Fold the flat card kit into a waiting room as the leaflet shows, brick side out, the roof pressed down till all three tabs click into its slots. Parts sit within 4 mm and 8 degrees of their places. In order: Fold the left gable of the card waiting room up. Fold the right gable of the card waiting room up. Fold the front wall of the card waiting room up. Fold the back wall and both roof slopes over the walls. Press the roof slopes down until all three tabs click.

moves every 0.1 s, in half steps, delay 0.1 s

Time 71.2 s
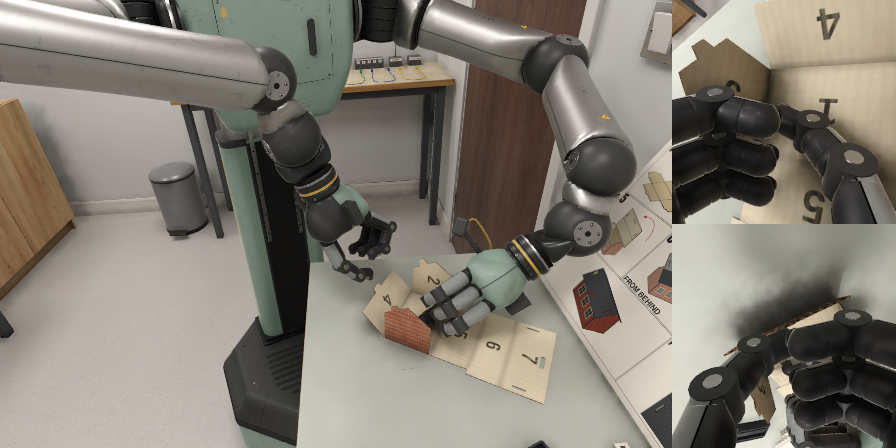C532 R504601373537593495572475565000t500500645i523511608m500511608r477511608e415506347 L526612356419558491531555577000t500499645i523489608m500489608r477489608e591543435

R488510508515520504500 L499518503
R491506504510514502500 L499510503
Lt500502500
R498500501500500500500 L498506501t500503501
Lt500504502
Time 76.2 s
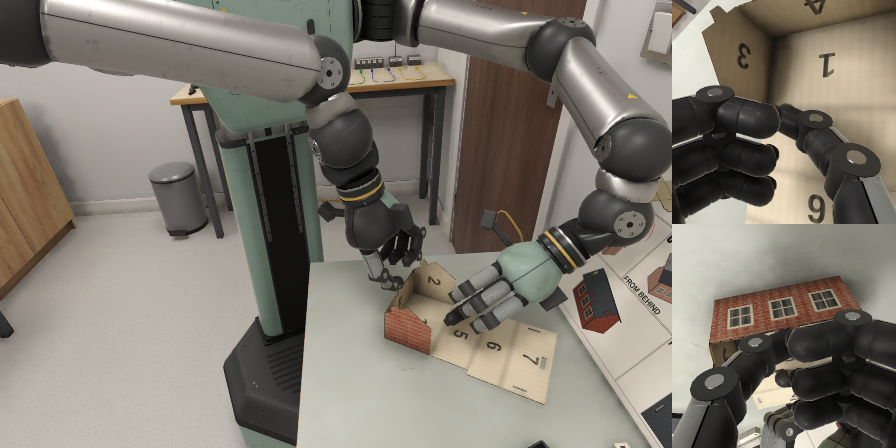C532 R516600366529596498554486583000t500501645i523511608m500511608r477511608e428503349 L537607352424565495543555572000t500501645i523489608m500489608r477489608e589534428

L562478476480536450500e461418452
L556484479482532451500
L552488479483528453500
Rt500489505 L546492480484526454500
L538494481485522456500
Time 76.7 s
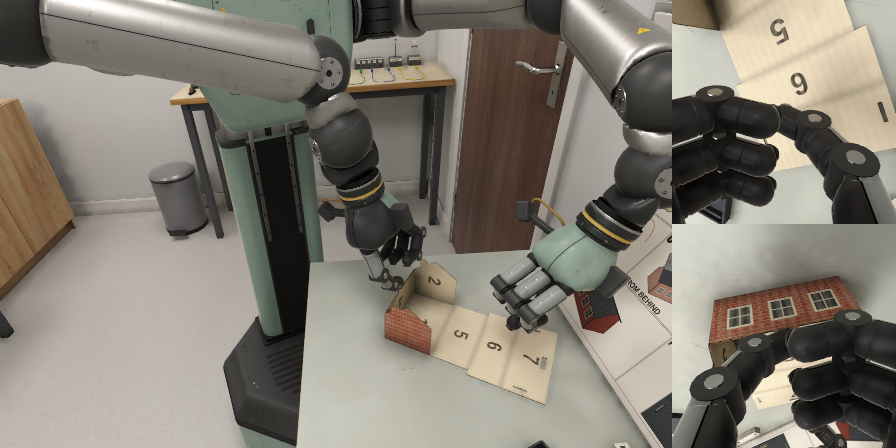C532 R516600366529596498554486583000t500501645i523511608m500511608r477511608e429503349 L554603345458591500581538545000t500500645i523489608m500489608r477489608e581514418

L529496486488516466500
Rt500488505 L520498490490510476500
L509500496496506487500
hold
hold
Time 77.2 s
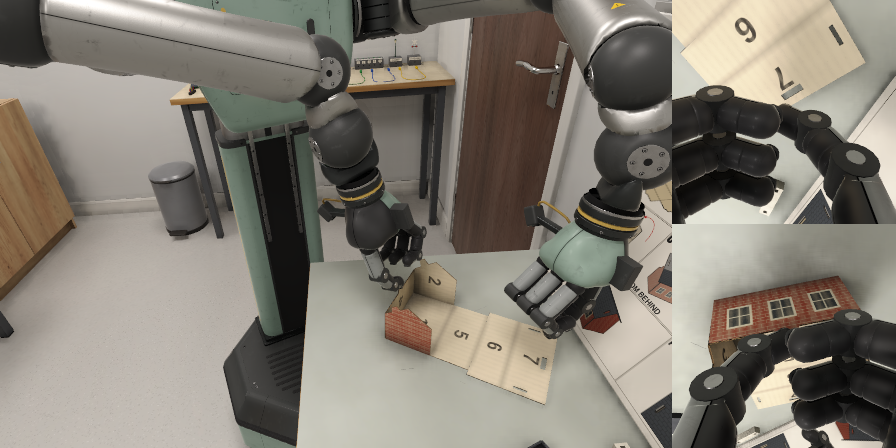C532 R516600366529596498554486583000t500500645i523511608m500511608r477511608e429503349 L562603341483598495594518530000t500500645i523489608m500489608r477489608e579508416

hold
L513516487503502492500
L527536473504502485500
L520546472505502482500
L509544482505500482500
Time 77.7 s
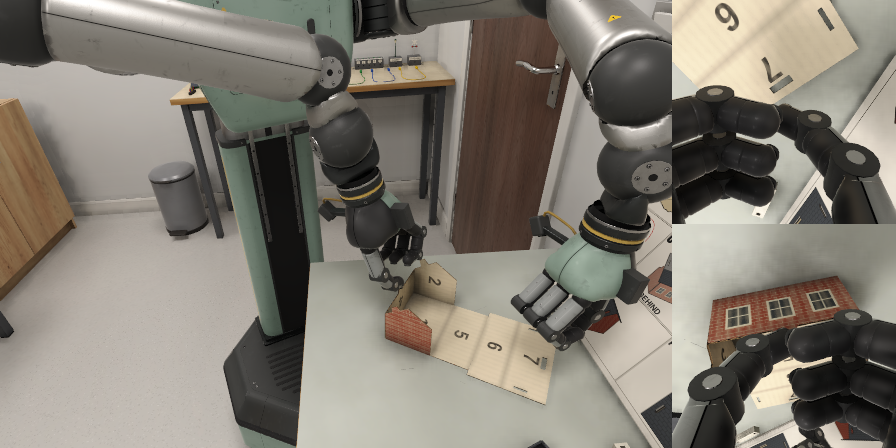C532 R516600366529596498554486583000t500500645i523511608m500511608r477511608e429503349 L565606338489599497595512529000t500500645i523489608m500489608r477489608e574510412

L499532494
L493524504500500496500
L491512509
L489504510
L488502508
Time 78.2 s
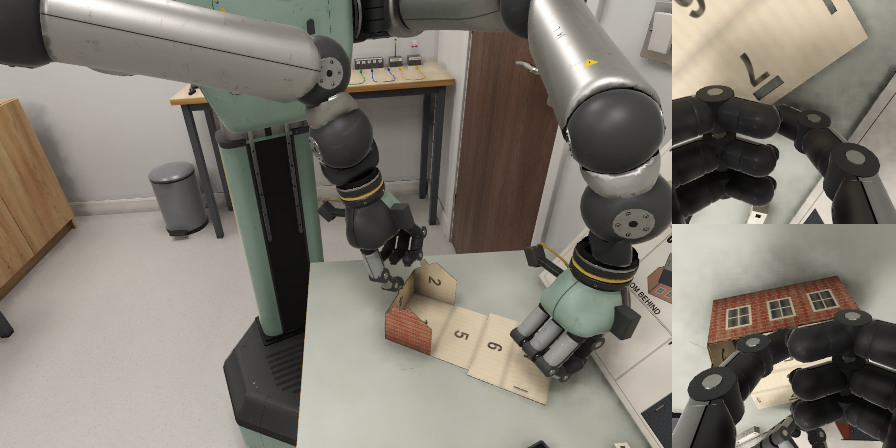C532 R516600366529596498554486583000t500500645i523511608m500511608r477511608e429503349 L566614336497600499596503529000t500500645i523489608m500489608r477489608e568514407

L489500505
L490498507
L492494506501500502500
Rt500490505 L495486507501500506500
L495478507497500513500t500497499
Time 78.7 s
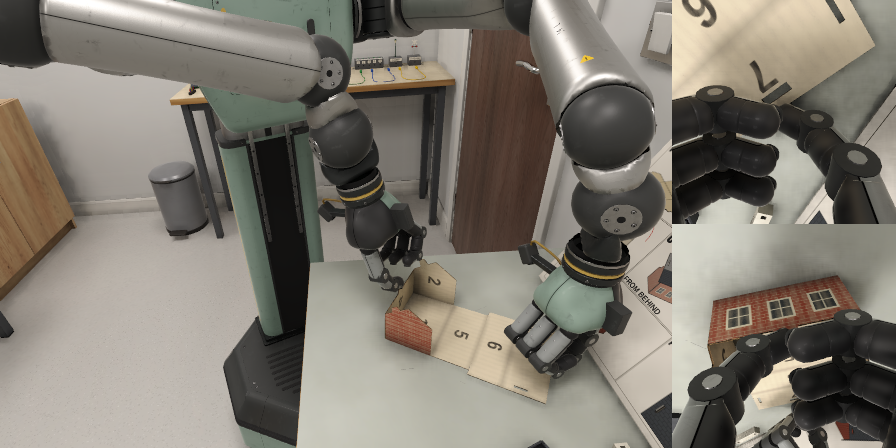C532 R516600366529596498554486583000t500500645i523511608m500511608r477511608e428503349 L564614337497600498596503529000t500502646i523489608m500489608r477489608e569514408

L495466507495500518500
L494456510495502522500t500495498
L488446512493502526500
L482438518493500526500t500495498e543476541
L475436521493500526500t500495498
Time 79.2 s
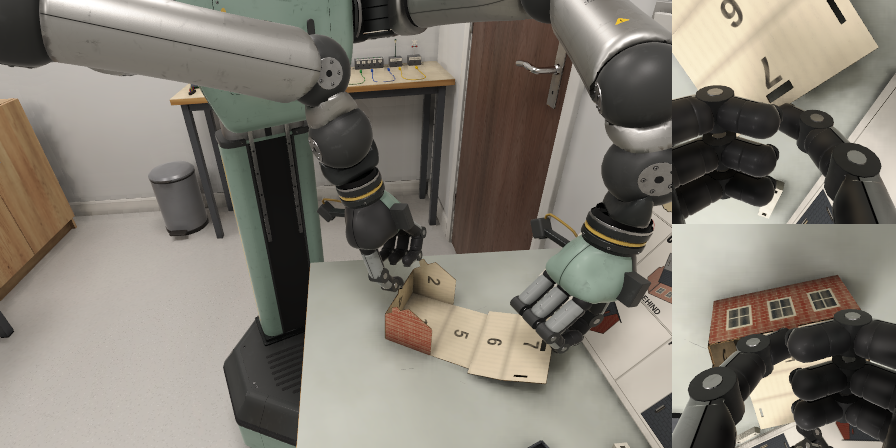C532 R516600366529596498554486583000t500500645i523511608m500511608r477511608e428503349 L563604339481598494594520528000t500502646i523489608m500489608r477489608e578510415

L474446520495500522500t500495498
L488466508496500515500
Rt500491505 L507494496500500504500
L529528481503500492500
L541558471505500482500t500500499
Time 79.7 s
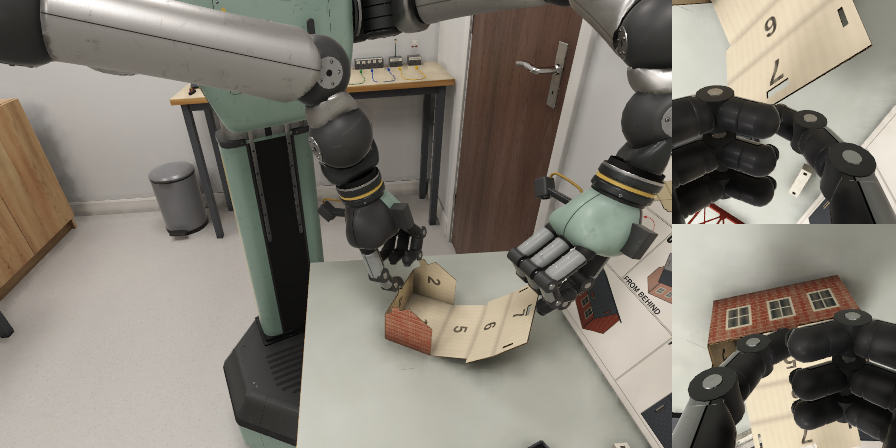C532 R516600366529596498554486583000t500500645i523511608m500511608r477511608e428503349 L560593341466593490590536527000t500497644i523489608m500489608r477489608e585507422

L536582473505500482500t500502500
L524588481504500485500t500503501
L512556492502500490500
L502518499
hold
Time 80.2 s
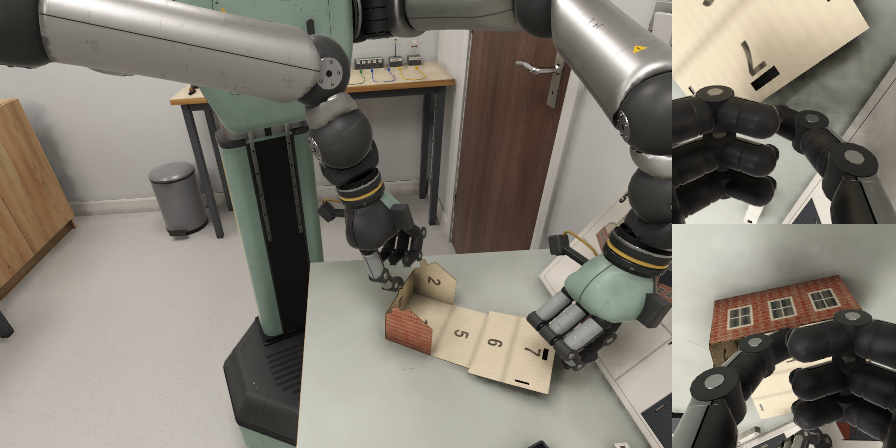C532 R516600366529596498554486583000t500501645i523511608m500511608r477511608e428503349 L568612336478597494593523528000t500499645i523489608m500489608r477489608e574515412

hold
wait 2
Rt500490504
L501500502
hold
hold
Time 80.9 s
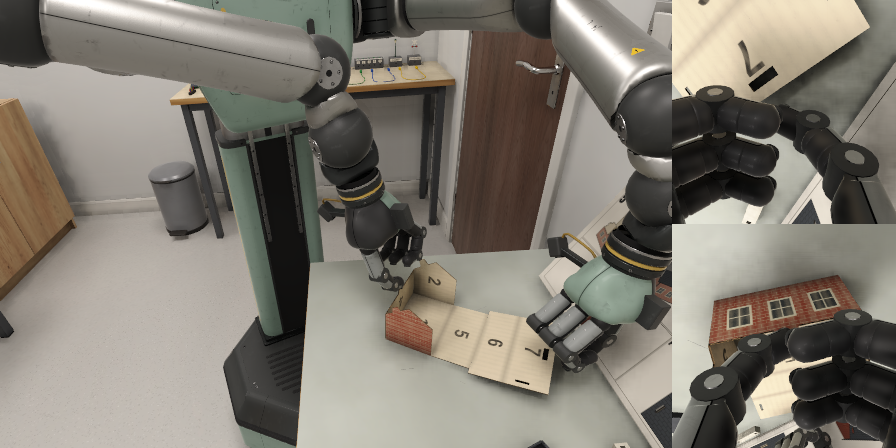C532 R516600366529596498554486583000t500500645i523511608m500511608r477511608e428503349 L568612336478597493593523528000t500499645i523489608m500489608r477489608e575516412

L498498501
hold
L499504503500498500500
L498512510500496504500
L495516513497496508500
L493514512495498509500
L490508512496500511500
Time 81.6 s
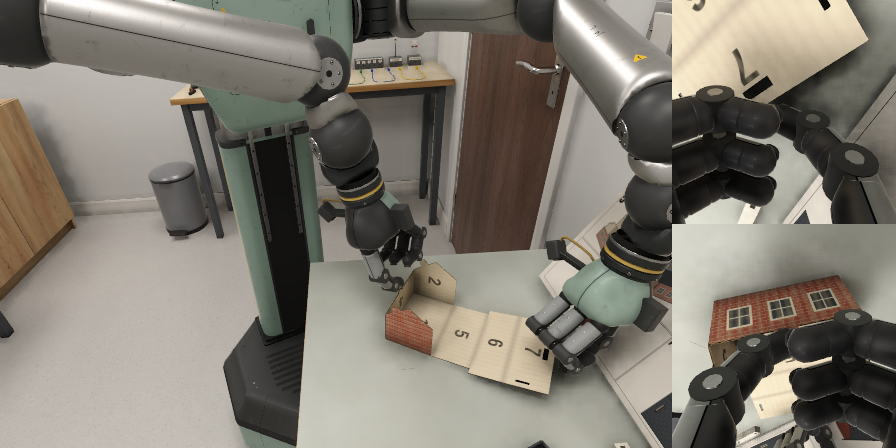C532 R516600366529596498554486583000t500500645i523511608m500511608r477511608e429503349 L568614337476597492592525529000t500499645i523489608m500489608r477489608e577517414

L487502509500500513500
L487490509504500516500
L486472507508500521500t500501501
L486456507510498524500
L483452511511494526500
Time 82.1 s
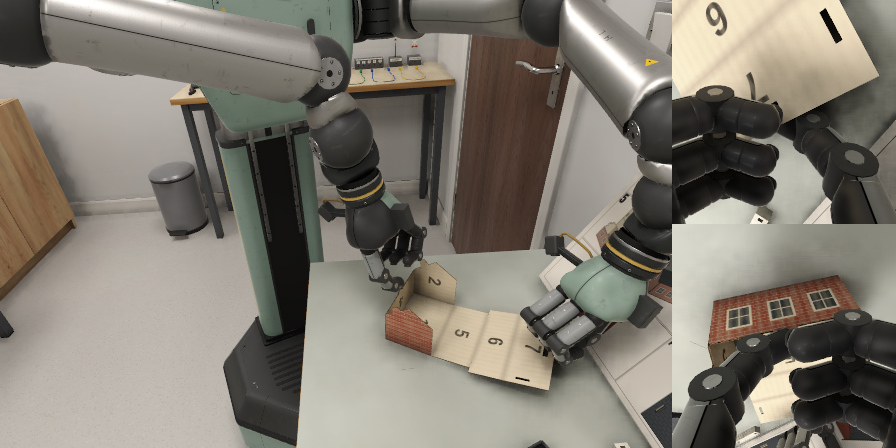C532 R516600366529596498554486583000t500500645i523511608m500511608r477511608e428503349 L564612339462592494588538530000t500499645i523489608m500489608r477489608e578519415

L473446518513478531500
Rt500491504 L460436527522452540500
L457436535529446546500e558518558
L453448537529458546500e542528548
L448468535527474540500t500499499e523536529
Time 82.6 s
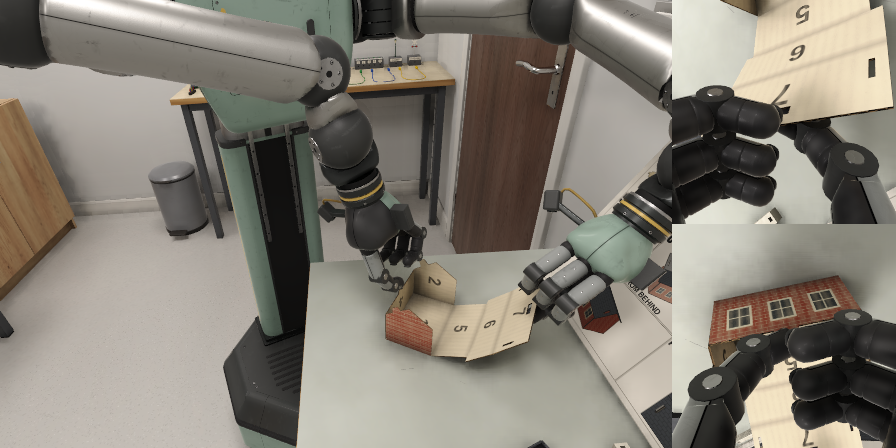C532 R516600366529596498554486583000t500500644i523511608m500511608r477511608e428503349 L555595345433574492554555564000t500500646i523489608m500489608r477489608e588522425

Rt500492504 L446484536526484534500
L446498536518492522500
L448504535506500508500
R495510503497500499500t500492504 L453510532496506497500t500501500
R495510503493500495500 L457512530490512494500
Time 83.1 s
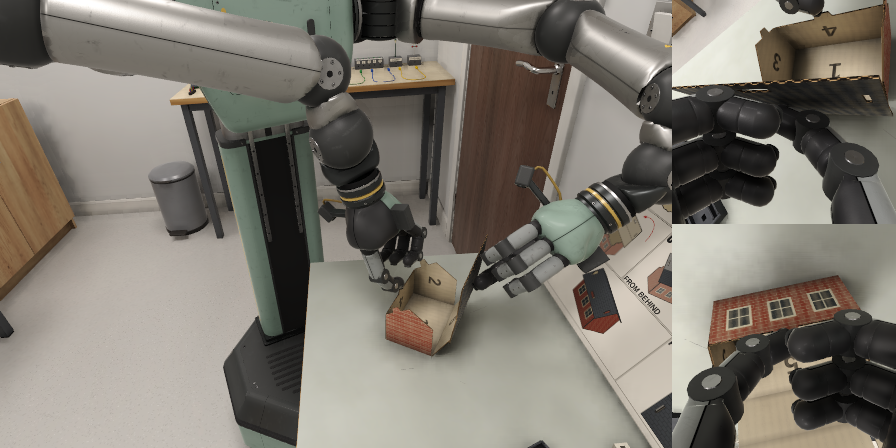C532 R516600366529596498554486583000t500500644i523511608m500511608r477511608e428503349 L542592354420560494535554577000t500499644i523489608m500489608r477489608e593529432

R493510504488500486500t500493504 L465512524483520488500
R491512504484500477500 L477508516474532484500
R491512504481498471500e460522491 L483504511470544479500t500501501
R491512504481498471500e458524492 L487506509468554476500
R491512504482496473500e458536492 L487508506465562470500
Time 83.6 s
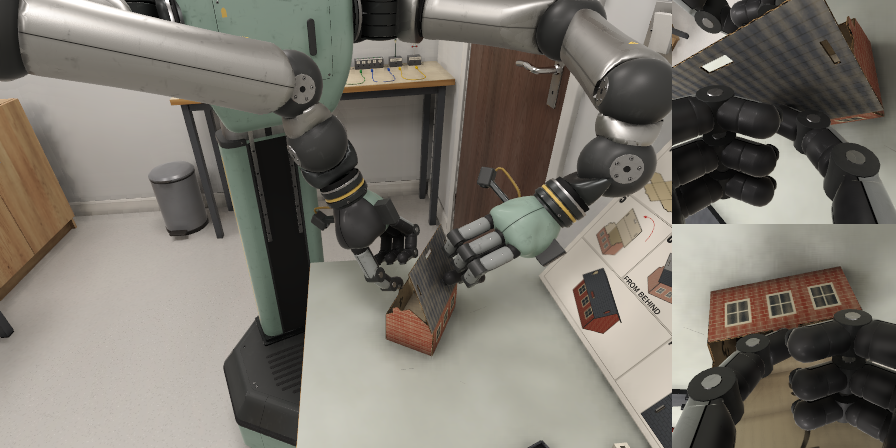C532 R515600366544589487551487585000t500500645i523511608m500511608r477511608e421505347 L534595359428569501558560554000t500499644i523489608m500489608r477489608e593528433

R491512504484494477500e452544493 L487508506466568468500t500502501
R490512503485492478500 L489506505468572467500e455434446
R488514504487494478500t500494504 L494506505470568466500e451426455
R490518507492494479500 L496506504473562464500e458434465
R496524511497494481500 L494506505476554465500
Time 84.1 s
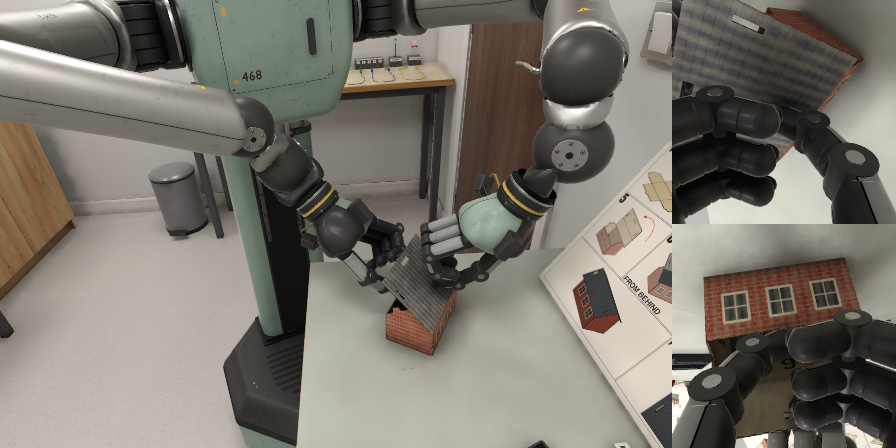C532 R513602367566572478543488589000t500499646i523511608m500511608r477511608e405518346 L533598361461591514589541481000t500500645i523489608m500489608r477489608e581507419

R504524512503494483500 L496504504480542468500t500502502
R505522511506496486500 L497504504483530470500
R504516507508496489500t500499500 L496506506488516475500
R502512504506498490500t500501499 L496506506490506480500t500504502
R502508504 L496508506493500486500
